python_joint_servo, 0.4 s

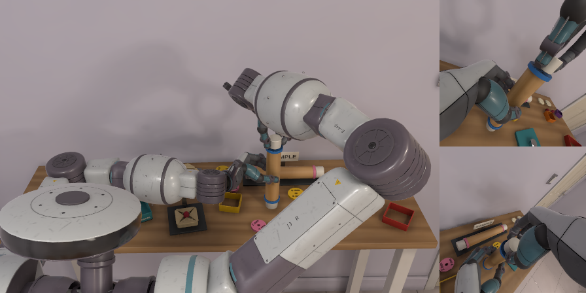R joints 26 133 23 116 94 -80 97, 656 -402 272, 1 1 -100, 58 -82 0, 29, tips 21 33 153, 35 82 155, 8 83 154. L joints 122 5 -88 110 21 -68 150, 656 -399 142, 17 -88 -45, -98 -18 -1, 36, tips 22 -29 153, 34 -85 154, 9 -86 154. Torso joints 276. Camera -388 -297 1015, 81 5 -59, 3 -100 -3
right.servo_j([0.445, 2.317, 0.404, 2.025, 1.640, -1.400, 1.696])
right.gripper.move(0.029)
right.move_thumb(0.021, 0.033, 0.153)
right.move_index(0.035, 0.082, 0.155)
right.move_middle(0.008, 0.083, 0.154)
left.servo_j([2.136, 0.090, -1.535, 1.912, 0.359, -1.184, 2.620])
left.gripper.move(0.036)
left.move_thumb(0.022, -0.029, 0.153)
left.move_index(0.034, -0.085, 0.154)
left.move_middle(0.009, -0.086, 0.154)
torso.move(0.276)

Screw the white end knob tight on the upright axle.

right.servo_j([0.421, 2.344, 0.415, 2.012, 1.652, -1.439, 1.768])
right.gripper.move(0.014)
right.move_thumb(0.026, 0.064, 0.143)
right.move_index(0.031, 0.066, 0.150)
right.move_middle(0.008, 0.069, 0.149)
left.servo_j([2.133, 0.091, -1.538, 1.911, 0.358, -1.183, 2.621])
left.gripper.move(0.021)
left.move_thumb(0.023, -0.066, 0.141)
left.move_index(0.032, -0.066, 0.149)
left.move_middle(0.009, -0.068, 0.148)
